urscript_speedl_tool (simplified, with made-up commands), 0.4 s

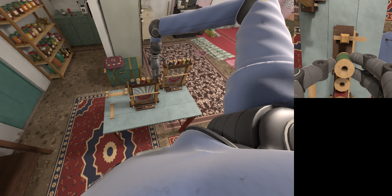R 61 580 665, 1 100 -1, 20 -2 -98, 23, tips 0 -24 176, 15 22 178, -15 22 178. Base. Head -23 53. Camera 994, 0 81 59, 100 0 0

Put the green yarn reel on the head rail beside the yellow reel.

speedl(in_tool([0.002, 0.001, 0.023, 0.00, 0.00, 0.00]), a=5)
rq_move(241)
set_thumb([0.000, 0.000, 0.000])
set_index([0.000, 0.000, 0.000])
set_middle([0.000, 0.000, 0.000])
set_base([0.000, 0.000, 0.000])
set_head([0.00, 0.00])
